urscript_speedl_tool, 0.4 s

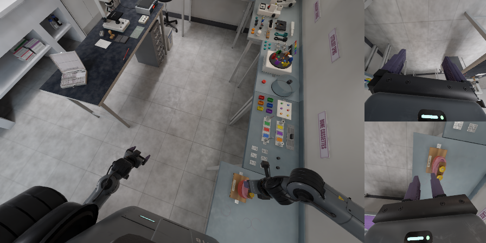R 331 692 -61, 0 100 -1, 100 0 1, 29. L -254 801 103, 9 90 43, -86 -15 48, 94. Base. Camera 985, 0 93 36, 100 0 0

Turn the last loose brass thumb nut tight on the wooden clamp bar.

halt
